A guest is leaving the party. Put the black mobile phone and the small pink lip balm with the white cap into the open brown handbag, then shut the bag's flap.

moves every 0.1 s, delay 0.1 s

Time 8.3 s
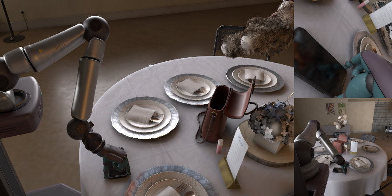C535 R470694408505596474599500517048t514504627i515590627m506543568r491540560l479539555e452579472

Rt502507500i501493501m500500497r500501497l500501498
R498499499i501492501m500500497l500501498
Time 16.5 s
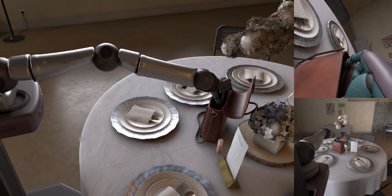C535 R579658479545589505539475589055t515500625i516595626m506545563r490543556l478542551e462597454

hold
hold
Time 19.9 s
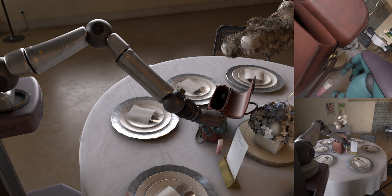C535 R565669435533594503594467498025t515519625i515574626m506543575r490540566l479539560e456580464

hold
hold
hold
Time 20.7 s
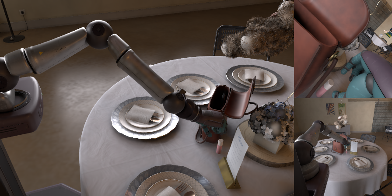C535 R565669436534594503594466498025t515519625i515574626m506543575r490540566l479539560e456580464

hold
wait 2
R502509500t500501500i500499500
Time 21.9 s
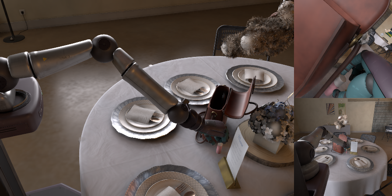C535 R570682437533594503594467498021t515522625i515571626m506544574r490540566l479540560e459593462

Rt500506500i500492500m500499500
Rt500513500i501487500
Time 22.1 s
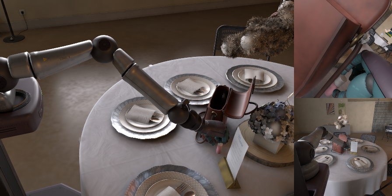C535 R570682437534594503594467498018t515523625i515570626m506544574r490540566l479540560e459593462

Rt500510500i500492500
Rt500506499i500493498m500500499r500500499l500500499
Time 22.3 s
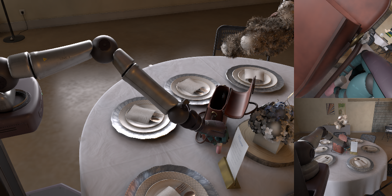C535 R570682437534594503594467498007t515531625i516563626m506543574r490540566l479540560e459593462

Rt500508497i501490496m500500497r500500497l500500498
Rt501511496i502487495l501500497
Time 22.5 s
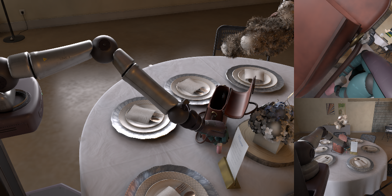C535 R570682437534594503594467498007t515531625i515562626m506543574r490540566l478540559e459593462

Ri502490497m500500497r500500497
Rt501512497m500500497r500500497l501501498
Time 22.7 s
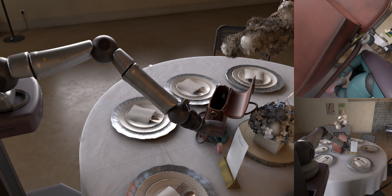C535 R570682437534594503594467498006t515531624i516560625m506543571r490540563l479540557e459593462

Rm500500497r500500497l500500498
Rm500500497r500500497l500500498
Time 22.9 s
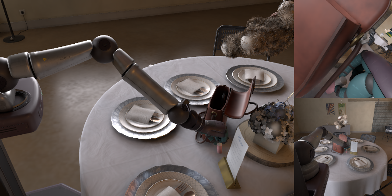C535 R570682437534594503594467498006t515531624i516561625m506544569r490540561l479540555e459593462

hold
Rm500500497r500501497l500501498
hold
R497494499m500500497r500501498l500501498
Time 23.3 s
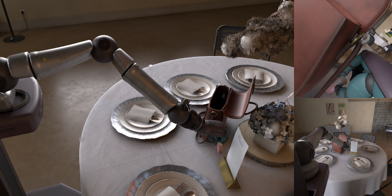C535 R570682437534594503594466498006t515531624i516561625m506544567r490541559l479541554e459593462

R494484499
R490471498m500501498r499501498l500501498
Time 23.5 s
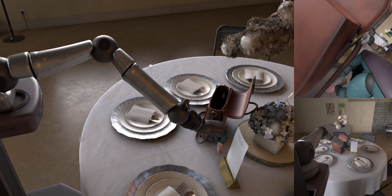C535 R570681437534594503594467498006t515531624i516561625m507544565r490541558l479541553e459592462

R486460497
R483451496499498499500
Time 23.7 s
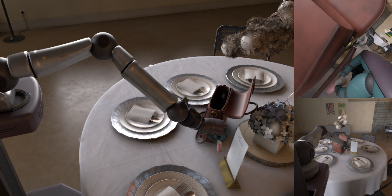C535 R568676437534594503594466498006t515531624i516561625m507544564r490541557l478542551e458586464

R482443497498494499500m500501499r500502499
R484442500496487498500
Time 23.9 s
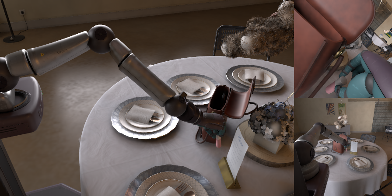C535 R566670436534594503594466498006t515531624i516561625m507545564r490542556l478542551e457583464

R490446502495480497500
R495453504493475496500
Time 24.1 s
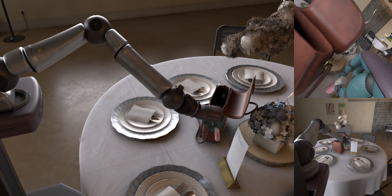C535 R563658436535594503593465507007t515531624i516561625m507545563r490543555l478542551e453572465

R498457505493473496500
R499458506493472495500
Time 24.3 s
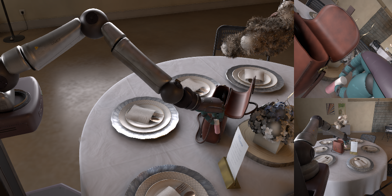C535 R563650437537593505590463522007t515531624i516561625m507545563r490543555l478542551e453569462

R499457506493472495500
R499459508493472495500
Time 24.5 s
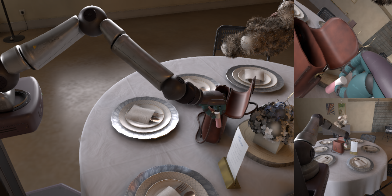C535 R563644438538592507585462537007t515531624i516561625m507545563r490543555l478542551e453566460

R499462511492472495500
R500471519492472495500
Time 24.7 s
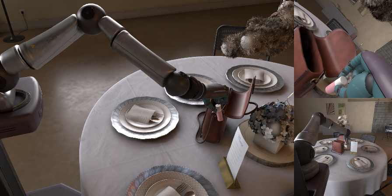C535 R563637440540591509576462552007t515531624i516561625m507545563r490543555l478542551e453564457

R500481529492472495500
R501494539493472496500t502511497i501490497
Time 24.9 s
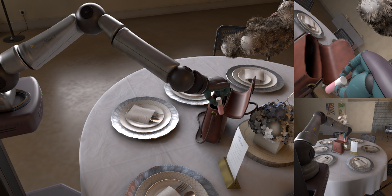C535 R563633442541591510568462562007t515531624i516561625m507545563r490543555l478542551e453564456

R501505547493474496500
R501510547494477496500e508522504
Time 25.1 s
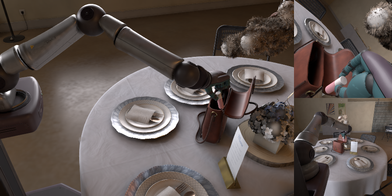C535 R563631449541590513553464577007t515531624i516561625m507545563r490543555l478542551e455567454

R501511541496482497500
R500508529497487498500
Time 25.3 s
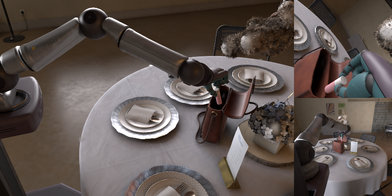C535 R564633458541590515542466584007t516531624i516561625m507545563r490543555l478542551e456570455

R499504516
hold
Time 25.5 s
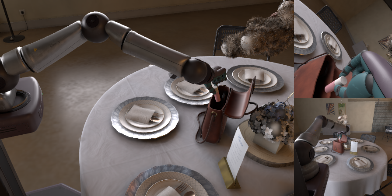C535 R564635462541590517536468588007t516531624i516561625m507545563r490543555l478542551e456572456

hold
hold
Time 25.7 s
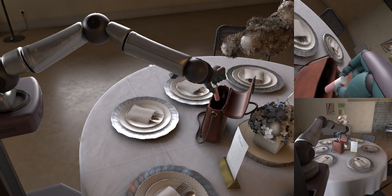C535 R564635463541590517534468588007t516531624i516561625m507545563r490543555l478542551e456572456

hold
R502509502499500500500
R505519504498499501500
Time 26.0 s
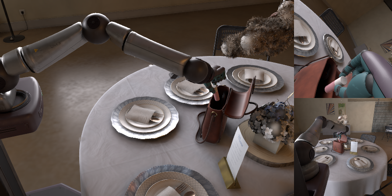C535 R564635463541590517534468588007t516531624i516561625m507545563r490543555l478542551e456573456

R509531506497499502500
R511537507496498503500
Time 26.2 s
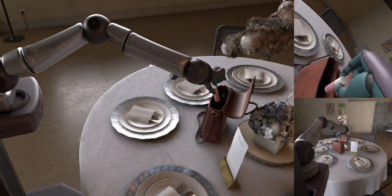C535 R564637464540590516534469589007t516531624i516561625m507545563r490543555l478542551e457574456

R512540508496498503500
R512540508496498503500
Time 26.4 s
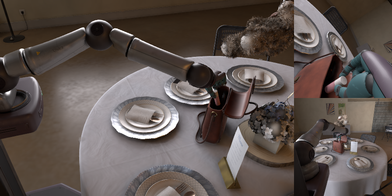C535 R567645465538591514534472590007t516531624i516561625m507545563r490543555l478542551e460582453

R510536507496498502500
R508531505496499502500
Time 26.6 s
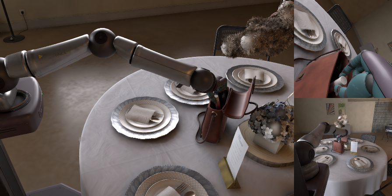C535 R569650466536592513533474591007t516531624i516561625m507545563r490543555l478542551e461585452

R506526504
R504521502497500501500
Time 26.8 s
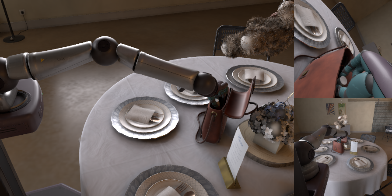C535 R571657468535593511533477592007t516531624i516561625m507545563r490543555l478542551e463593450

R503515501
R501509501t501509498i501493498
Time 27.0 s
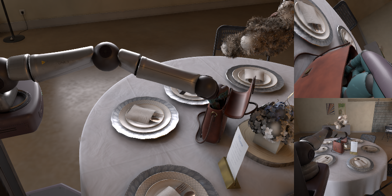C535 R571661468534594509533479592007t516531624i516561625m507545563r490543555l478542551e463596448

R500504500t500503499i500498499
Rt500499500i500501500
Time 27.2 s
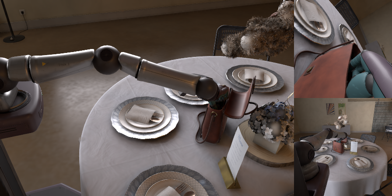C535 R572662468534594509533480592007t516531624i516561625m507545563r490543555l478542551e463597448

Rt500497500i500503500
Rt500495500i500505500
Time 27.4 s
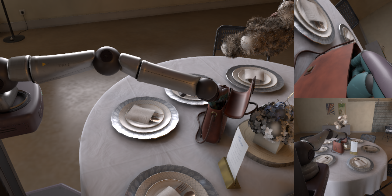C535 R572663468534594509533480592008t516530624i516562625m507545563r490543555l478542551e464598448

Rt500494500i500507500m500498504r500498504l500498504
Rt500496500m500499504r500499503l500499503
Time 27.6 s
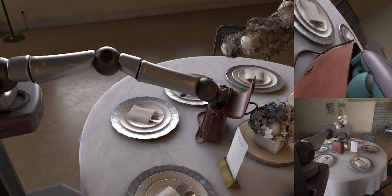C535 R572663468534594509533480592013t516527624i516565625m507545563r490543556l478542551e464598448

Ri500502500m500498507r500498506l501498505
Rm500499507l500500503
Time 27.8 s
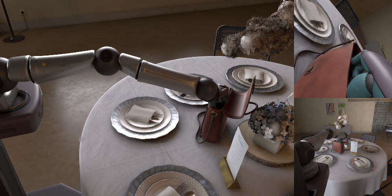C535 R572663468534594509533480592017t516524624i516569625m507544566r490542559l478541554e464598448

Ri499500500m500500506l500500503
Rm500500502r500500502l500500502
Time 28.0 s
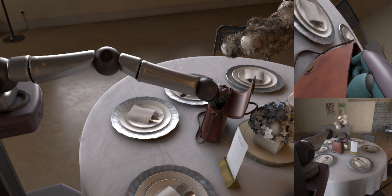C535 R572663468534594509533480592017t516524624i516569625m507543571r490541562l478540556e464598448

Rm500501502r500500502
Rr500500502l501500501
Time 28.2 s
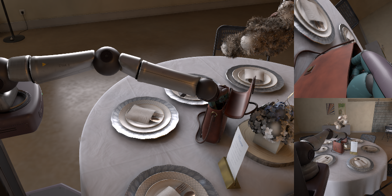C535 R572663468534594509533480592017t515524624i515569625m507543573r490541563l478540558e464598448

Rr500500502l501500501
Rr500500502
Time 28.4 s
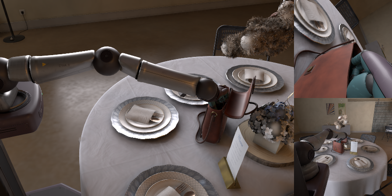C535 R572663468534594509533480592018t515524624i515569625m507544574r490541565l479540558e464598448

R498495500l500499501
R496487499e498493507
R493477498
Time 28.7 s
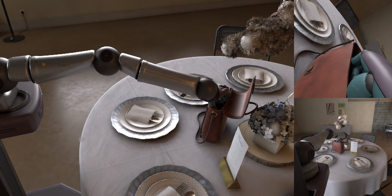C535 R572662468534594509533480592018t515524624i515569625m507544574r490541566l479539559e463597448

R491468498
R491462493501504500500t499488500i500512500
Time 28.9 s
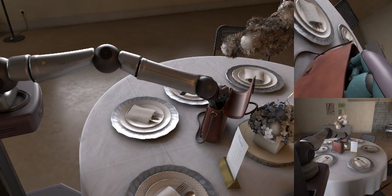C535 R571660468534594509533480592018t515524624i515569625m507544574r490541566l478539559e463595450

R494460485503510501500t499485500i500515500
R497462476506517501500
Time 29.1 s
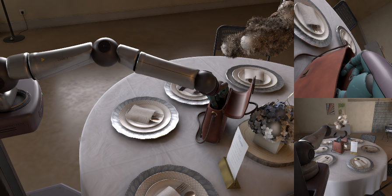C535 R570654467534593508534479592021t515522624i515572626m507544574r490541566l478539559e462590452

R501467469508523501500t500494500
R503472465509527501500e491474509
